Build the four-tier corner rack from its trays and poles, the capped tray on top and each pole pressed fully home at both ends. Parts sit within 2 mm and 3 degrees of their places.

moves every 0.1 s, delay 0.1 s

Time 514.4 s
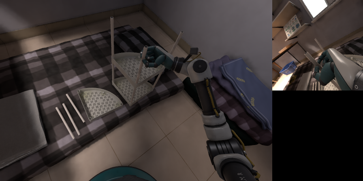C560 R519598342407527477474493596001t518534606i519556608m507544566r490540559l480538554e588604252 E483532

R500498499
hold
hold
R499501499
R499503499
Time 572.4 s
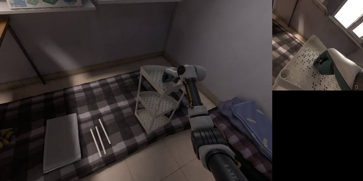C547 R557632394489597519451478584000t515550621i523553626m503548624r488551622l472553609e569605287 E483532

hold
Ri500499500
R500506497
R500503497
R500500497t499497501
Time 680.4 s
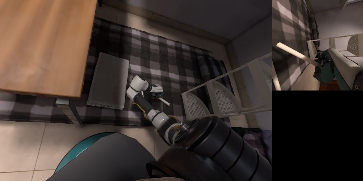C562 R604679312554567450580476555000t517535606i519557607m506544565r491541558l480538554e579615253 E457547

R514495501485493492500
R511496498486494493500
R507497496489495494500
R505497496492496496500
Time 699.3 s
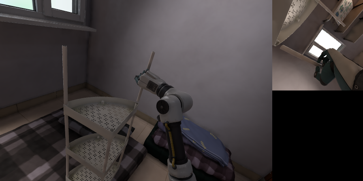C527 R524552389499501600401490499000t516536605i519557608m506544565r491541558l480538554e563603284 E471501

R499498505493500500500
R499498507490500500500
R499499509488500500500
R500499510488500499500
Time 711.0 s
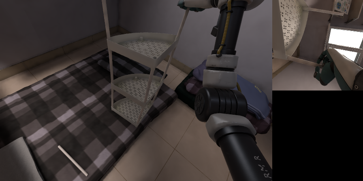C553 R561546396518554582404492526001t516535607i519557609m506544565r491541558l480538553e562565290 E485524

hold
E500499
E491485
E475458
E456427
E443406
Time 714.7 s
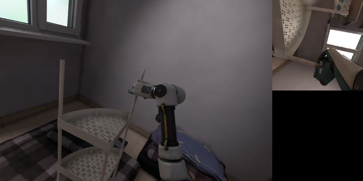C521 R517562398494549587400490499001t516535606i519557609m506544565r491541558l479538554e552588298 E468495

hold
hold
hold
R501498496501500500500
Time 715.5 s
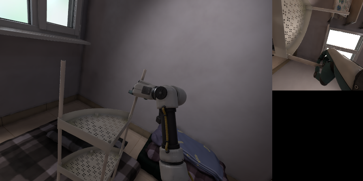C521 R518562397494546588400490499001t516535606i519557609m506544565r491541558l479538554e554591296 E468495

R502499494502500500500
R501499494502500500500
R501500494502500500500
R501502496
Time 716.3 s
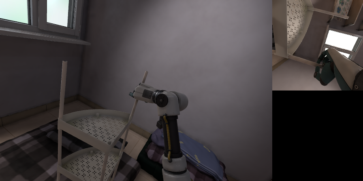C521 R519563394495542590400491498001t515535606i519558609m506544565r491541558l479538554e557595295 E468495

R499511500
R499509500
hold
R499503500
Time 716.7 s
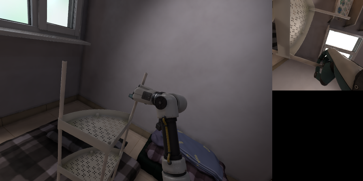C521 R519565394495542590400491498001t515535606i519558609m506544565r491541558l479538554e557596294 E468495

R499502500
hold
R500501499
hold
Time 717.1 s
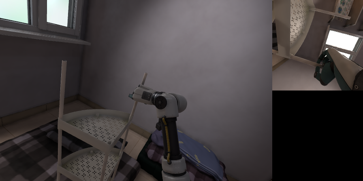C521 R519565394495543590400491498001t515535606i519558609m506544565r491541558l479538554e557595294 E468495

hold
R499501499
hold
hold
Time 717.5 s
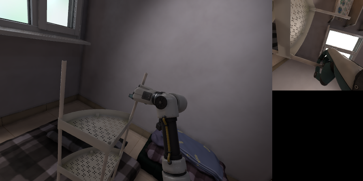C521 R519565394495543590400491499001t516535606i519558609m506544565r491541558l479538554e557595294 E468495

hold
hold
hold
R498501499
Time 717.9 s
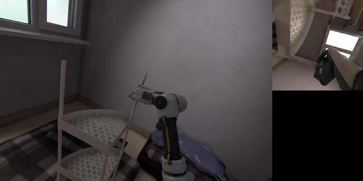C521 R519565394495543590400491499001t516535606i519558609m506544565r491541558l479538554e557596294 E468495

R496501498
hold
hold
hold
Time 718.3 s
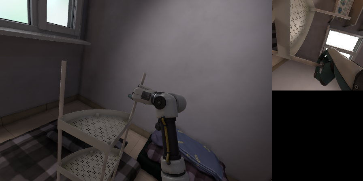C521 R519565394495543590400491498001t516535606i519557609m506544565r491541558l479538554e557596294 E468495

hold
hold
R499500499
Rt503515492i502486491l500500501
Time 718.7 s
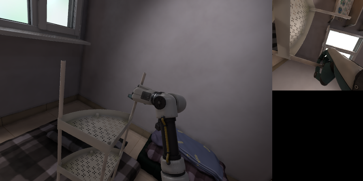C521 R519565394495543590400491498001t516535606i519557609m506544565r491541558l479538554e557596294 E468495

Rt502506497i501494497l500500501
Rt500499500i500501500l500500499
Rt500497500i500503500l500500499
Rt500495500i499505500
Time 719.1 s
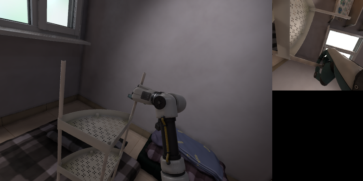C521 R518566394495543590400491498002t515534606i519558609m506544565r491541558l479538554e557596294 E468495

Rt500489499i498514499m500500504r500500502l500500503
Rt501491500i498511499m500500506r500498503
Rm500500506r499499505
Rm500500505r499500504l501500501
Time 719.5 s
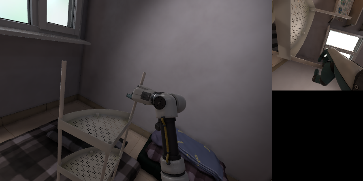C521 R518566394495543590400491498018t516524606i517571608m506544570r491540560l479538556e557596294 E468495

Rr500500503l501501501
Rm500500502r500500502
Rr500500502l500501501
Rm500500501l500500501
Rr500501501l500500501
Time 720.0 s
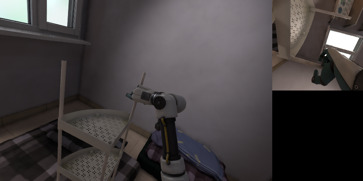C521 R518566394495543590400491498019t517523606i517571608m506544574r490540565l479538558e557596294 E468495

R500498498l500500501
R500498491r500500501l500501501
R501498482
R501495475
R501489473
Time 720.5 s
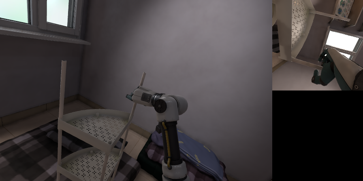C521 R519565388495543590400491499019t517523606i517571608m506544574r490540566l479539559e560599292 E468495

R502479475
R502472478
R501472483
R500478487
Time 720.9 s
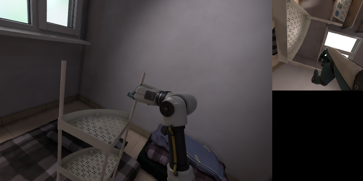C521 R519556379495543590400491498019t517523606i517571608m506544574r490540566l479539559e561597293 E468495

R500486492
hold
hold
hold
hold
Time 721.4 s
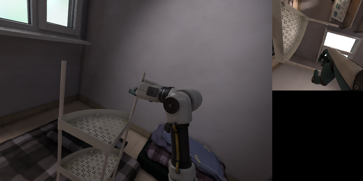C521 R520553378495543590400491498019t517523606i517571608m506544574r490540566l479539559e561596293 E468495

R503506494499503500500t500501500i500498499
R506515488498507500500t501506499i501494498m500500498r500501498l500500499
R511527481496512499500t500502500i500497499m500500499r500500499l501500500
R515533477494515500500t501507498i501494498m500500498r500500498l500500498
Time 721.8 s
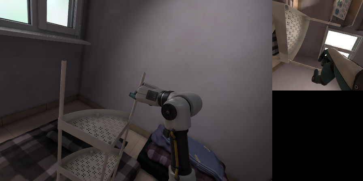C521 R522560374503546589401491508014t517526606i518567606m506544573r490540565l479539559e563601290 E468495

R519538474493517501500t500499500i500499500m500500501r500500501l500500501
R522538473493518502500t500503499i500496499m500500499r500500499l500500499
R523538474492518502500t500497502i499503502m500500502r500500501l500500501
R523539475492518503500r500500501
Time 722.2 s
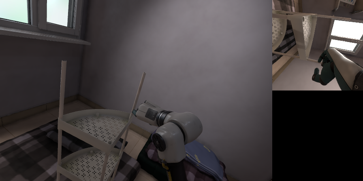C521 R532577363523555580406491533010t517528605i518565606m506543573r490540565l479539559e570613279 E468495

R523538478492518503500
R524539479492518503500t500499500
R524538480492518503500
R524538482492518503500
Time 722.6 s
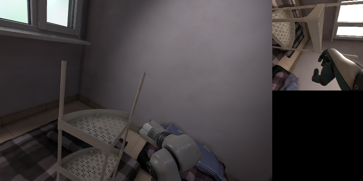C521 R542594354538565566418491556014t517526606i517568608m506543575r490540566l478539559e576620268 E468495

R525538483492518503500
R525539484492518502500
R526540485492518502500
R525540487492518502500
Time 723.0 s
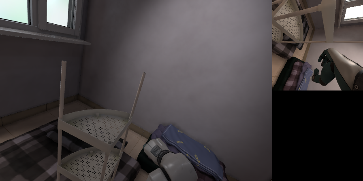C521 R553611347550573547435496576014t517526606i517568608m506543575r490540566l478539559e582624258 E468495

R527541487492518501500
R527542487492519501500
R528543487493519500500
R528543487493518500500
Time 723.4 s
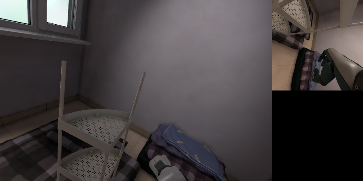C521 R565629341558578524458504591014t517526606i517568608m506543575r490540566l478539559e586626250 E468495

R529544486493518500500
R529543486494518500500
R529543485494518500500
R530543484494518499500
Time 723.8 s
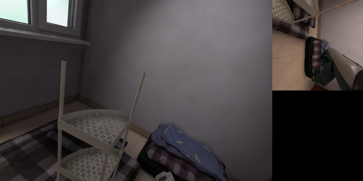C521 R577648334561579501482513598014t517526606i517568608m506543575r490540566l478539559e590627243 E468495

R531543483495519499500
R530542482495518499500
R530541480496518499500
R530541478496519499500
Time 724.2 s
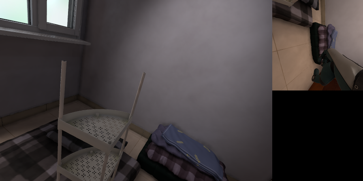C521 R589667326559578479509520598014t517526606i517568608m506543575r490540566l478539559e591627239 E468495

R530540477497519499500
R529540476497519499500
R529539474497519499500
R528538473498519499500
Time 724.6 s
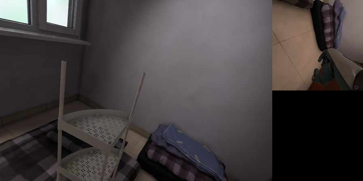C521 R601684315551576460535525590014t517526606i517568608m506543575r490540566l478539559e591628236 E468495

R526536471499519499500
R523535470499520499500
R521533470500520499500
R519532470500519499500
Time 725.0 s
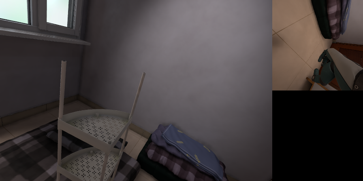C521 R611700303538574445559525576014t517526606i517568608m506543575r490540566l478539559e590629235 E468495

R516528471501518499500
R513524474501517499500
R509519479501513499500
R505513485501509500500
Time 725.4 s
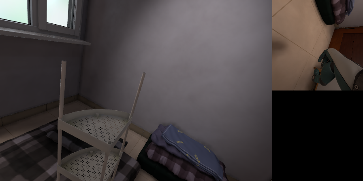C521 R616711292526574438576524561014t517526606i517568608m506543575r490540566l478539559e588630234 E468495

R502505491501505500500
R501500497
hold
hold
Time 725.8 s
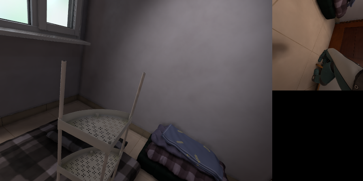C521 R616713290523575438578524557014t517526606i517568608m506543575r490540566l478539559e588630234 E468495

hold
hold
hold
R500498501
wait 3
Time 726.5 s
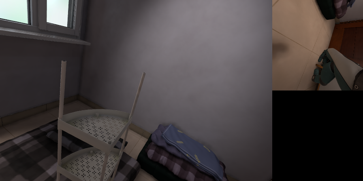C521 R616713290523575438578524557014t517526606i517568608m506543575r490540566l478539559e587630235 E468495

B500500502
B500502508
B500505516
B500507526
B500509535
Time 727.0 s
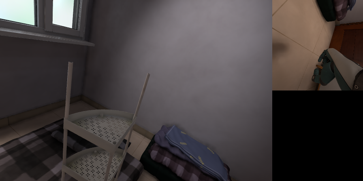C521 R616713290523575438578524557014t517526606i517568608m506543575r490540566l478539559e587630234 E468495

B499511543
B499514551
B499516558
B499517564
